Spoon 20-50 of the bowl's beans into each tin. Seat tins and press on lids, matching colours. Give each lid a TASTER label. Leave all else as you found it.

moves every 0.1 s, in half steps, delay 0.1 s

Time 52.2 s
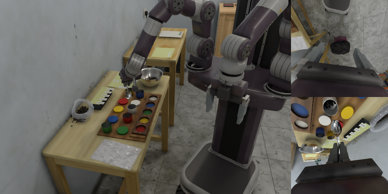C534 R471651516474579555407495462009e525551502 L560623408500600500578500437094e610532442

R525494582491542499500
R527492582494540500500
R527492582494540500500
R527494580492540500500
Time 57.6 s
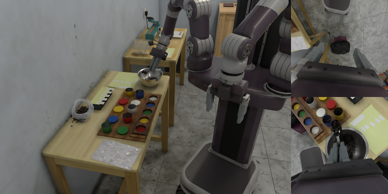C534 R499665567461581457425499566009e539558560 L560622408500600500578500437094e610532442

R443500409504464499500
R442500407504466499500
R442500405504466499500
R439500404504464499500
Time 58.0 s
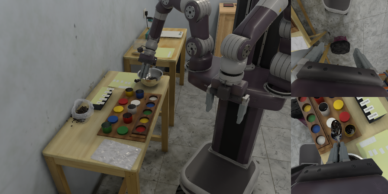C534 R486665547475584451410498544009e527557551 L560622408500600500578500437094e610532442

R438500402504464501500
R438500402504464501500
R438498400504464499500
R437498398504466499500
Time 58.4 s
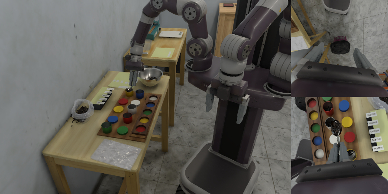C534 R472666525490586449402499518009e515559539 L560622408500600500578500437094e610532442

R437500398504466501500
R439500397504466501500
R439498397502466501500
R439498397502468499500
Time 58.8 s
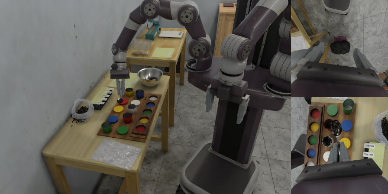C534 R459666503503587451400499492009e503564526 L559623408500600500578500437094e610532442

R445500402504470499500
R450500411504472501500e453534443 Le500502500
R466498435502480501500e462518459 Le500504500
R485498471e481508481
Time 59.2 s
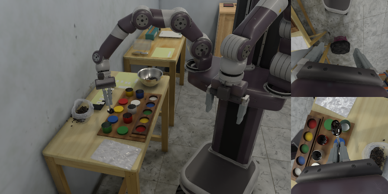C534 R448667484514588455404501471009e493570515 L559623408500600500578500437094e610532442

R498498494e494500495
hold
hold
hold
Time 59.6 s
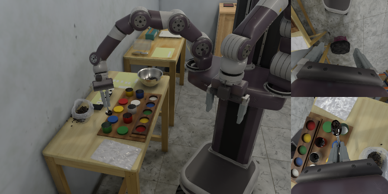C534 R448667484514588455404500471009e492570514 L560623408500600500578500437094e610532442

hold
R502496499
hold
hold
R489506499516500505500
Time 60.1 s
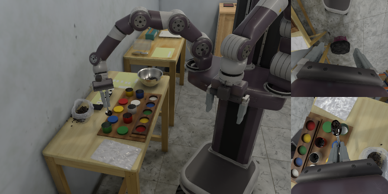C534 R447667484513589457404501471009e492570514 L559622408500600500578500437094e610532442

R476514497533500511500
R475516495539498511500
R481514493540498513500
R489508493538494515500
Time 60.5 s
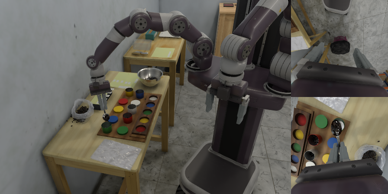C534 R442671483507598480404501470009e492571506 L559623408500600500578500437094e610532442

R495504491538490514500
R495498489536486514500
R495494489534480515500
R494488487532478515500
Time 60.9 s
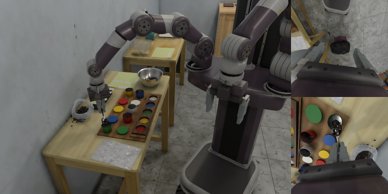C534 R441671481497600506408500460009e495571496 L559623408500600500578500437094e610532442

R496486487530478516500
R498484486531478518500
R498484486531478518500
R500484485529478518500
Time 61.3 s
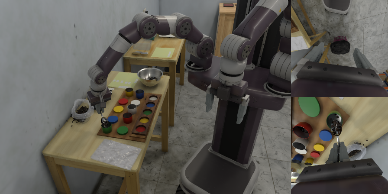C534 R440668477482594527416500445009e499571487 L559622408500600500578500437094e610532442

R501482483527478521500
R505482482528478523500
R507484483526478523500
R507486483526478523500
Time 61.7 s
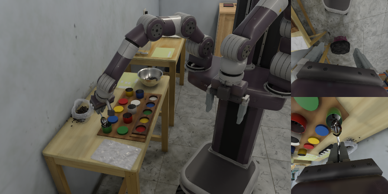C534 R440665474461583540427499432009e505570480 L560623408500600500578500437094e610532442

R507482483524478522500
R507468489515486514500
R505452503
R512448534498510499500
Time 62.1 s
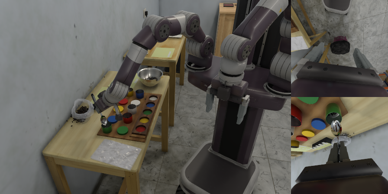C534 R441657472449573544434500425009e510568477 L560623408500600500578500437094e610532442

R524454566493524496500
R533468586491534497500
R541484598493540498500
R544492602493542498500
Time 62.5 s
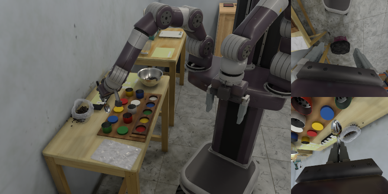C534 R447652488460577550420497440009e512559487 L560622408500600500578500437094e610532442

R546494601493542498500
R546494601491542499500
R547494599491542499500
R549492598493542498500
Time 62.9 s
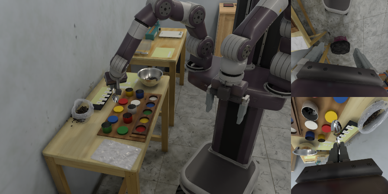C534 R456651510476581554406494467009e513553497 L560622408500600500578500437094e610532442

R548492596493542498500
R548494594493542498500
R550494594493542498500
R550494594494542500500
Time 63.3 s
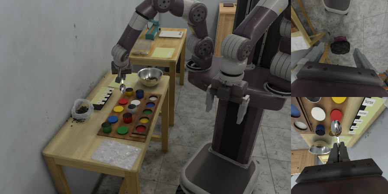C534 R466650530494584554400495498009e515549509 L559623408500600500578500437094e610532442

R549492592492542500500
R550492589491542499500
R550494589493542498500
R550494587493540498500
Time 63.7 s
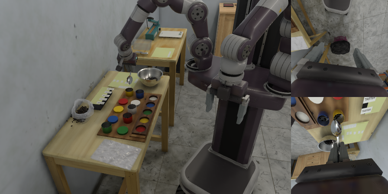C534 R476649550511587548404496529009e517547520 L559622408500600500578500437094e610532442

R549492585494540500500
R552494582494542500500
R555496577492542500500
R561502569492540502500
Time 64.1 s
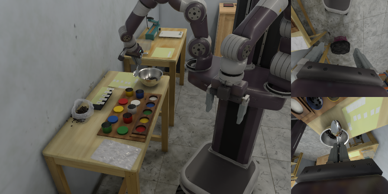C534 R489648570525590535420499560009e519546532 L559622408500600500578500437094e610532442

R568508559493538504500
R571512547493538504500
R566514536494534506500
R542510521497520503500
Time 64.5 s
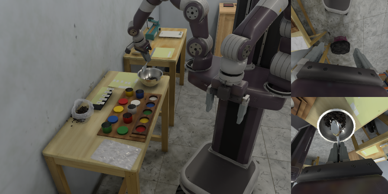C534 R501651578529592524436500577009e524546540 L560622408500600500578500437094e610532442

hold
R502498499500502500500
hold
hold
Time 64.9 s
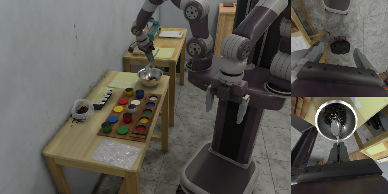C534 R503651579530593523438500579009e525546541 L559622408500600500578500437094e610532442

hold
R512516519505500494500
R522534539509500489500
R527546553514498483500
R526550551515498481500
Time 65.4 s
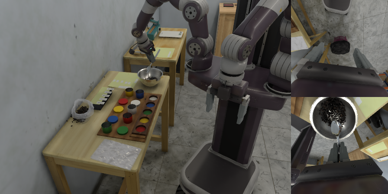C534 R506656585535590527439501579009e521552546 L560622408500600500578500437094e610532442

R513558529517498480500e449558526 Le500502500
R500558506518498482500
R492546494509500495500
R491532490497500509500
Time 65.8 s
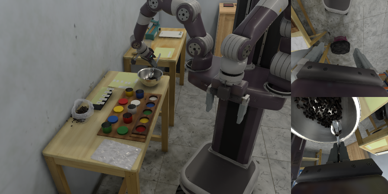C534 R507670590546581536438500579009e511563550 L559622408500600500578500437094e610532442

R488520487486500517500
R482514482482500522500
R484512482477500528500
R491512486474500531500
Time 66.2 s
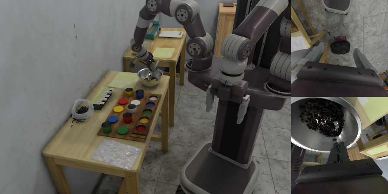C534 R504674586532591525438500578009e514561551 L560622408500600500578500437094e610532442

R494508487473500533500
R494502487473500535500
R496498487475500533500
R494492487475500533500
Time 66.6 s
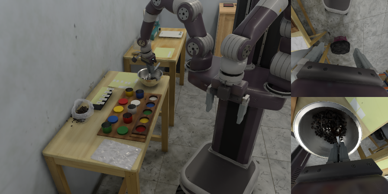C534 R502675584509599506438500578009e522556557 L560622408500600500578500437094e610532442

R495490489478500530500
R498488492480500525500
R500486494479500525500
R499484496478500530500
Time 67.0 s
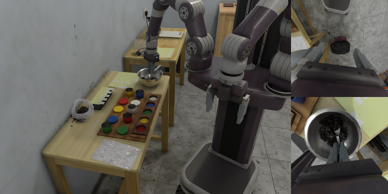C534 R501673582489599490438501579009e529555561 L560622408500600500578500437094e610532442

R502482499480500529500
R505478503480500525500
R507474504480498525500
R510472505480498525500
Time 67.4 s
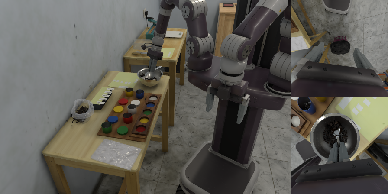C534 R502669583472593477438500579009e537556565 L560622408500600500578500437094e610532442

R507476502479498527500
R500482492477494528500
R479490460487484519500
R461496426498472507500
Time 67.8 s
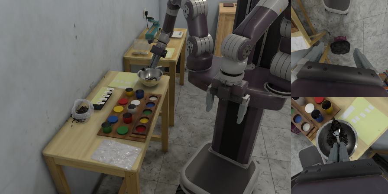C534 R502665582456581462435500576009e541559569 L560622408500600500578500437094e610532442

R451500408504466499500
R450500405504464499500
R450500405504466499500
R447500403504466499500
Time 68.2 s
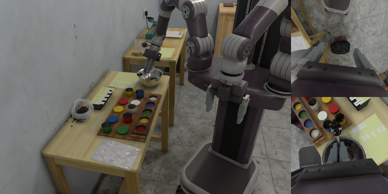C534 R491665562466582454418498558009e530557560 L560622408500600500578500437094e610532442

R447500401504464499500
R447500401504464499500
R444500398504466499500
R444500398504466501500
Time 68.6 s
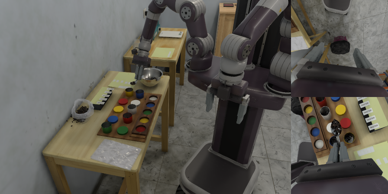C534 R478666538482584450405498531009e517557548 L560622408500600500578500437094e610532442

R445500396504464501500
R444500394504464499500
R442500394504466499500
R444500394504466501500
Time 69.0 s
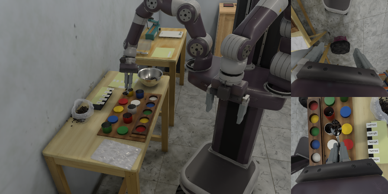C534 R467666519495586450400499508009e506559534 L560622408500600500578500437094e610532442

R446498393504466501500
R446498393504468499500
R446500393502468499500
R451500400502470501500
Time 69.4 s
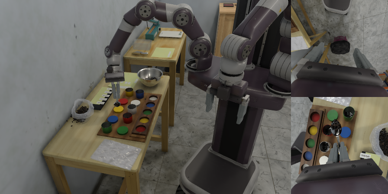C534 R453667492510588453402500479009e496566520 L559623408500600500578500437094e610532442

R468498437502482501500
R489498478501494502500
hold
R502496501
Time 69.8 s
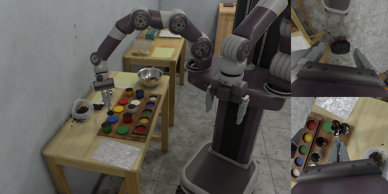C534 R449667484514588455404500471009e493570515 L559623408500600500578500437094e610532442

hold
hold
hold
hold
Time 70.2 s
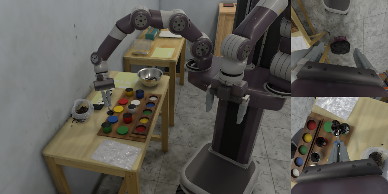C534 R449667484514588455404500471009e493569514 L559622408500600500578500437094e610532442

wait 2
R487506498516500505500
R472514496532500509500
R470516492539500511500
R477514492540498513500
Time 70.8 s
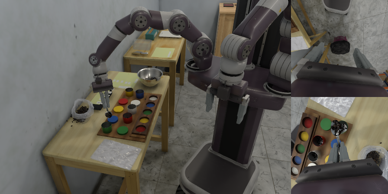C534 R444670483509596473404501471009e492570508 L559623408500600500578500437094e610532442

R487508491538494515500
R493504492538490515500
R495498489536486514500
R495494489534480515500
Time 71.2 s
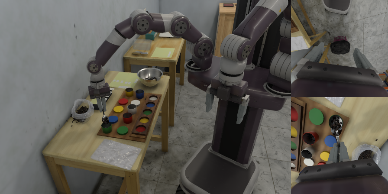C534 R442671482501600497406500466009e494571498 L560622408500600500578500437094e610532442

R494490487532478515500
R494486487532478515500
R496484487531478518500
R500484485529478518500
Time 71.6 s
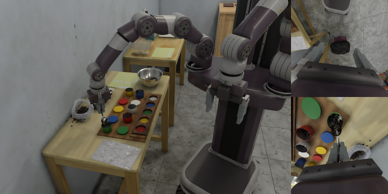C534 R440669479486596522414499449009e498570489 L559623408500600500578500437094e610532442

R502484485529478518500
R501482483529478520500
R505482482528478523500
R507484483526478523500
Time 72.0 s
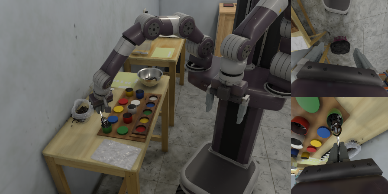C534 R440666475470588536423499436009e503570482 L559623408500600500578500437094e610532442

R507484483526478523500
R507482483524478522500
R505468490515486514500
R505454503
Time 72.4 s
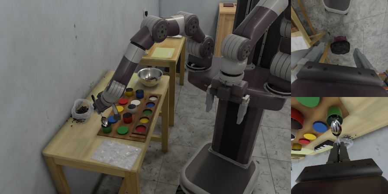C534 R441663471450574544434500425009e509570477 L560623408500600500578500437094e610532442

R512448532498510499500
R524452564493524498500
R533468586491534499500
R541484598493540498500
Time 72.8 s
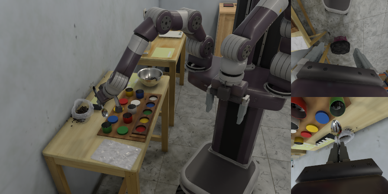C534 R444653480454575547427498432009e512560484 L560623408500600500578500437094e610532442

R543492600493540498500
R544494602491542499500
R545494599491542499500
R547494599493542498500
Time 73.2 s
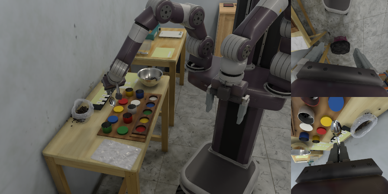C534 R454651504472579554409494460009e513554495 L559623408500600500578500437094e610532442

R547492599493542498500
R549494598493542498500
R548494596491542499500
R547492592491542499500
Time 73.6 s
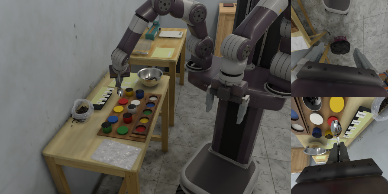C534 R464650525489583555401494490009e515550506 L559623408500600500578500437094e610532442

R549492592493542498500
R550494589493542498500
R550494589493542498500
R550492589493540498500
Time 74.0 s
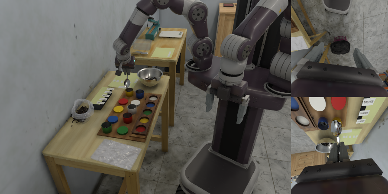C534 R474649545507586550402496521009e516547517 L559623408500600500578500437094e610532442

R550492587492540500500
R549494585492542500500
R550494583494542500500
R553496578494540500500
